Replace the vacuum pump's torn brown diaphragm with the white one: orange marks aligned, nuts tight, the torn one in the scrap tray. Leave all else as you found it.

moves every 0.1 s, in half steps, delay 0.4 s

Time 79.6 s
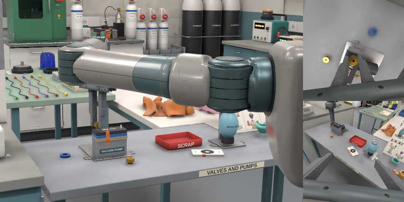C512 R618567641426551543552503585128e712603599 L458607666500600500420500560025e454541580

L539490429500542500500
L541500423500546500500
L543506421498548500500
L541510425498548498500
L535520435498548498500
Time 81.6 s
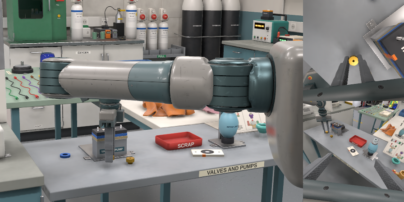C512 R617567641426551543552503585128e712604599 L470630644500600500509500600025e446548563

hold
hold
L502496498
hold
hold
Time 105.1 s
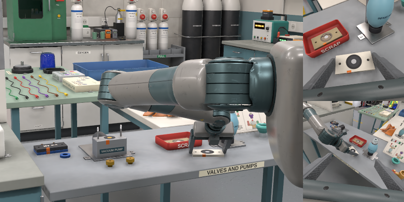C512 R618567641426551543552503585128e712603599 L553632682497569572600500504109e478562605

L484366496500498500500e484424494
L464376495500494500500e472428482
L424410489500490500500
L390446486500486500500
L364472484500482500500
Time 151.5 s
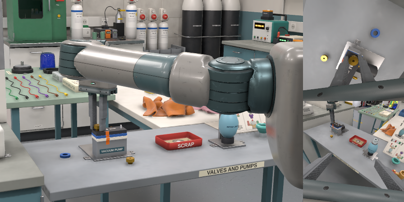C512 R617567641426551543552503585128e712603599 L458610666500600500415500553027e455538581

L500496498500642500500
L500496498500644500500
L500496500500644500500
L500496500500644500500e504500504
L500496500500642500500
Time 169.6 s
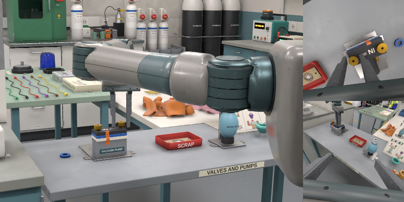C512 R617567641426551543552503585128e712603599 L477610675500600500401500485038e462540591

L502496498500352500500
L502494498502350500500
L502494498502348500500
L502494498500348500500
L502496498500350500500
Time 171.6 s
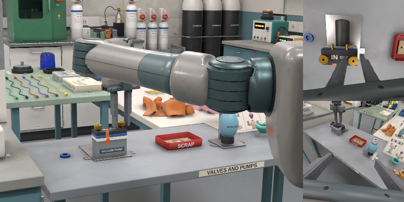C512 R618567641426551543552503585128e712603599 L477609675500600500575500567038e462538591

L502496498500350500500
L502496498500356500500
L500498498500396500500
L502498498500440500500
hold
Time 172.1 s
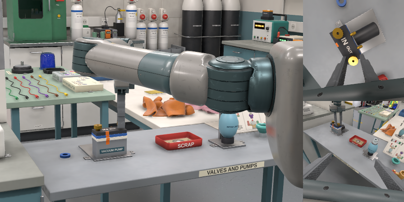C512 R617567641426551543552503585128e712603599 L477609675500600500480500598038e462537591

L502496498500494500462
hold
hold
hold
L502496498500508500500
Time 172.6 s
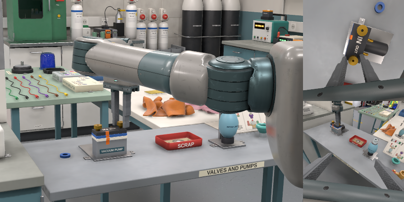C512 R617567641426551543552503585128e712603599 L477609675500600500423500564038e462537591

L502496498500546500500
L502498498500592500500
L502498498500626500500
L502496498500642500500
L500498498500648500500e504498502
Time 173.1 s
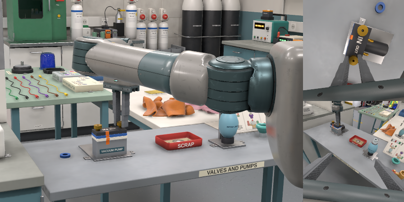C512 R617567641426551543552503585128e712603599 L477609675500600500425500566025e462537591

L500498498502650500500
L500498498502650500500
L500498498500650500500
L502498500500650500500
L502498500502650500500
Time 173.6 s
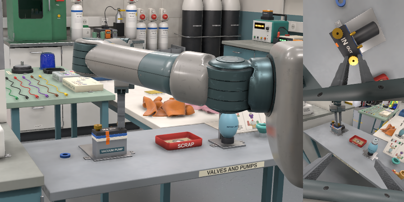C512 R617567641426551543552503585128e712603599 L477609675500600500502500600025e462538591

L502498500502650500500
L502498500500652500500
L502498500500652500500e504500502
L502498500500652500500
L502498500500650500500
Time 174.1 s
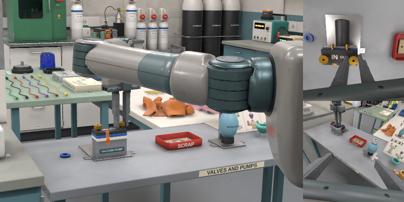C512 R618567641426551543552503585128e712603599 L477609675500600500582500557025e462538591

L502498500500650500500
L502498500500650500500
L502498498500650500500
L502498498500650500500e504502506
L502498498500650500500
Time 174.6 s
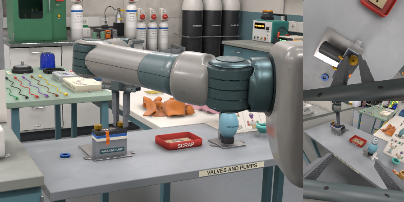C512 R617567641426551543552503585128e712603599 L477609675500600500586500448025e462538591

L502498498500652500500
L502498498500652500500
L502498498500652500500
L502498498500650500500e506496508
L502498498500650500500
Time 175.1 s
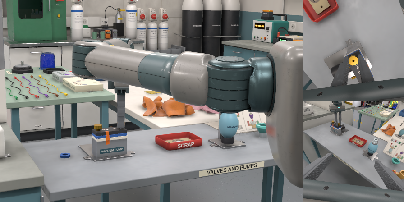C512 R617567641426551543552503585128e712603599 L476609675500600500499500400025e462539591

L502498498500642500500
L502498498500604502500
L502496498500560502500
hold
hold
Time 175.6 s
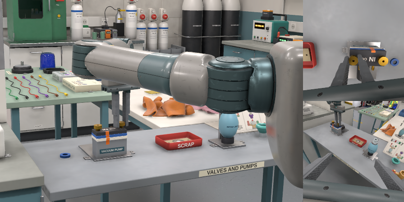C512 R618567641426551543552503585128e712603599 L477609675500600500413500451025e462539591

hold
L502496498500500500500
hold
hold
L502496498500500500513
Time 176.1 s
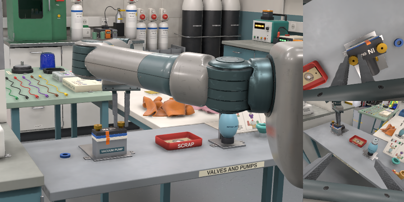C512 R617567641426551543552503585128e712603599 L477609675500600500401500485025e462539591

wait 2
L502498498
L502498498500474500500
L502498498500430500500
L502498498500388500500
L502498498500364500500
L502496498500354500500
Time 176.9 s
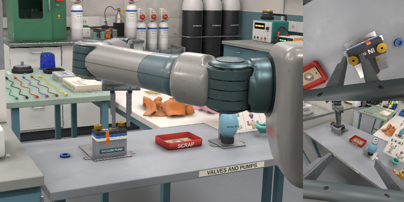C512 R617567641426551543552503585128e712603599 L477609675500600500401500485038e462539591

L502496498500350500500
L502496498500350500500e504496504
L502496498500350500500
L502496498500350500500
L502498498500350500500
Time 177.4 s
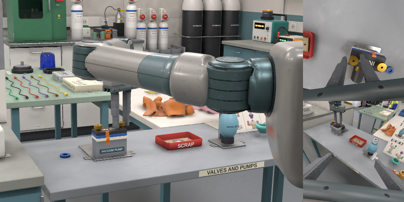C512 R617567641426551543552503585128e712603599 L477609675500600500442500419038e462539591

L502498498500350500500
L502498498500350500500e504494502
L502496498500350500500
L502496496500350502500
L502496496500350500500
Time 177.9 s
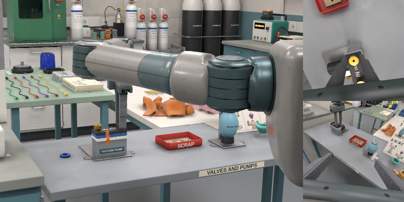C512 R617567641426551543552503585128e712603599 L477609675500600500541500409038e462539591

L502496498500350500500
L502496498500348500500
L502498498500348500500
L502498498500350500500
L502498498500350502500e506492506
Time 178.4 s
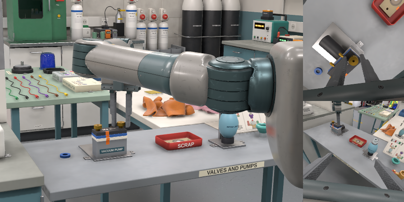C512 R618567641426551543552503585128e712603599 L477609675500600500599500489038e462538591

L502496498500350502500
L502496498500350500500
L502496498500350500500
L502498498500350500500
L502498498500350500500
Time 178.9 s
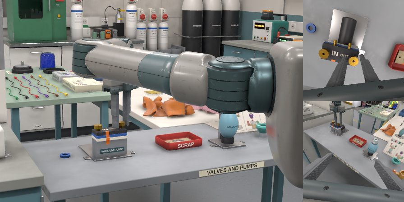C512 R617567641426551543552503585128e712603599 L476609675500600500559500581038e462538591

L502498498500350500500
L502496498500374500500
L502496498500418500500
hold
hold
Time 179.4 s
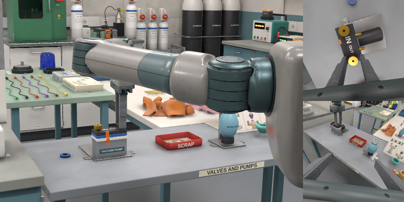C512 R617567641426551543552503585128e712603599 L477609675500600500460500592038e462537591

L502498498500496500462
hold
hold
hold
L502498498500526502500
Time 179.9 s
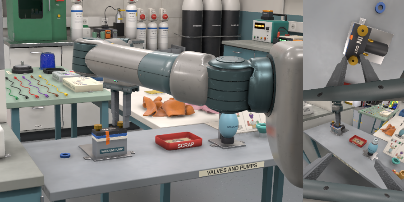C512 R617567641426551543552503585128e712603599 L477609675500600500423500564036e462537591

L502498498500570502500e504496502
L502498498500612500500
L500498498500636500500
L500498498500646500500
L500498498500650500500
L500498498500650500500
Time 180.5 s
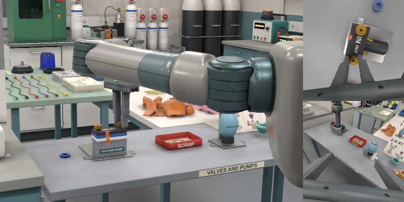C512 R617567641426551543552503585128e712603599 L477609675500600500431500573025e462537591

L500498498500650500500e504502504
L500498498500650500500
L500498500500650500500
L500498500500650500500
L502498500500650500500
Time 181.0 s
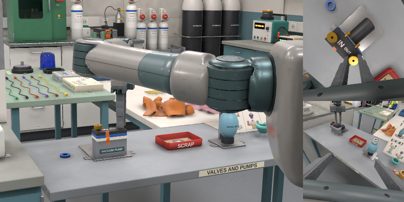C512 R618567641426551543552503585128e712603599 L477609675500600500523500597025e462538591

L502498500500652500500e504498502
L502498500500652500500
L502498500500652500500
L502498500500650500500
L502498500500650500500
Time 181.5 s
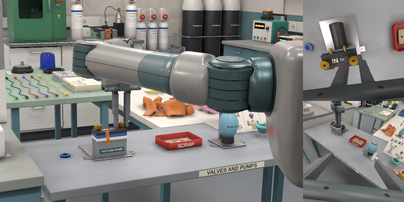C512 R618567641426551543552503585128e712603599 L477609675500600500596500529025e462538591

L502498500500650500500
L502498500500650500500
L502498498500650500500e504502506
L502498498500650500500
L502498498500650500500
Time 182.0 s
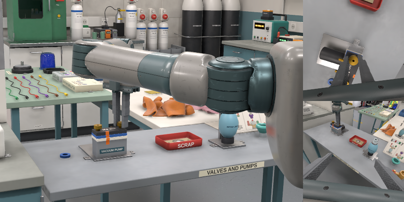C512 R617567641426551543552503585128e712603599 L476609675500600500573500432025e462539591

L502498498500652500500
L502498498500652500500
L502498498500650500500e506498508
L502498498500650502500
L502498498500626502500
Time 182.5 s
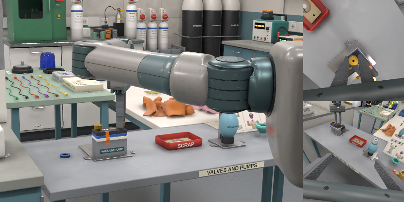C512 R617567641426551543552503585128e712603599 L476609675500600500478500402025e462539591

L502498498500582502500
hold
hold
hold
hold
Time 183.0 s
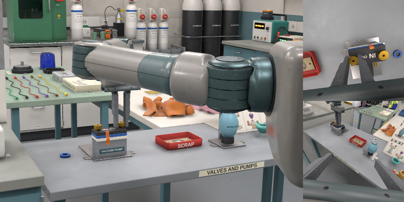C512 R618567641426551543552503585128e712603599 L477609675500600500405500468025e462539591

L502498498500500502513
hold
hold
L502496498
L502496498500492500500
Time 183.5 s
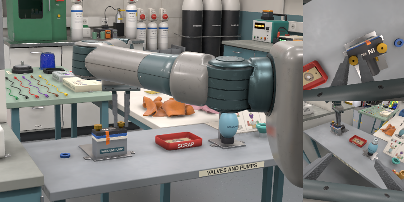C512 R617567641426551543552503585128e712603599 L477609675500600500401500485025e462539591

L502496498500454500500
L502496498500408500500
L502496498500374500500
L502496498502358500500
L502496498502352500500e504494506
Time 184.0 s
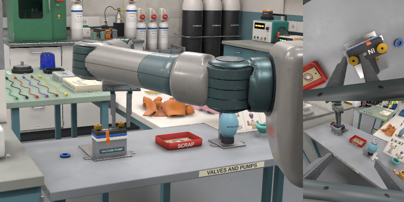C512 R617567641426551543552503585128e712603599 L477609675500600500401500484038e462539591

L502498498502350500500
L502496498500350500500
L502498498500350500500
L502498498500350500500
L502498498500350500500
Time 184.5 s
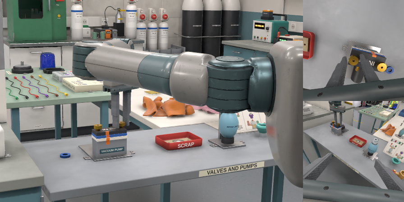C512 R617567641426551543552503585128e712603599 L477609675500600500441500419038e462539591

L502498496500350500500
L502496496502350500500e502498504
L502496498502348500500
L502496498502348500500
L502498498500350500500
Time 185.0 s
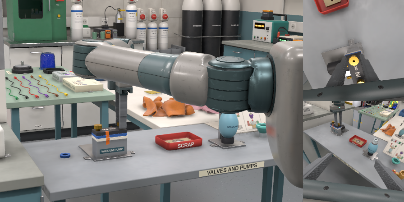C512 R617567641426551543552503585128e712603599 L477609675500600500541500409038e462539591

L502498498500350500500e506494506
L502498498500350500500
L502496498500350500500
L502496498500350500500
L502496498500350500500
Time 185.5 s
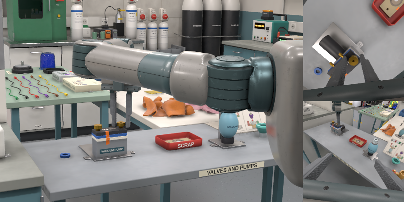C512 R617567641426551543552503585128e712603599 L477609675500600500599500490038e462539591

L502496498500350500500
L502496498500350500500
L502496498500350500500
L502498498500348500500e504496504
L502498498500348500500
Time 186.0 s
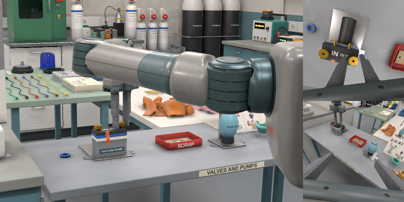C512 R617567641426551543552503585128e712603599 L477609675500600500559500581038e462538591

L502498498500356500500
L502496498500396500500
hold
hold
L502496498500494502462
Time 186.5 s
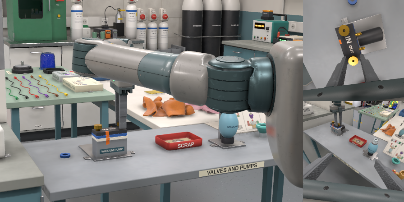C512 R617567641426551543552503585128e712603599 L477609675500600500460500591038e462537591

hold
hold
L502498498500500500500
L502498498500508500500
L502498498500546500500
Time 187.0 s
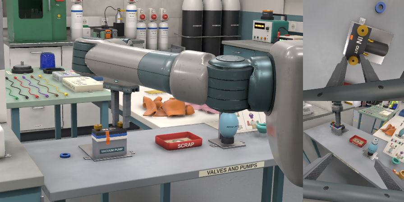C512 R617567641426551543552503585128e712603599 L477609675500600500423500564027e462537591

L502498498500592500500
L502498498500626500500
L502498498500642500500e506500508
L500498498500648500500
L500498498500650500500
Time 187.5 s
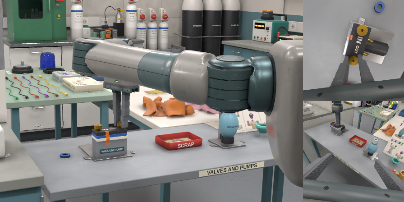C512 R617567641426551543552503585128e712603599 L477609675500600500427500569025e462537591

L500498498500650500500
L500498498500650500500
L500498498500650500500
L502498500500650500500e506500508
L502498500500650500500
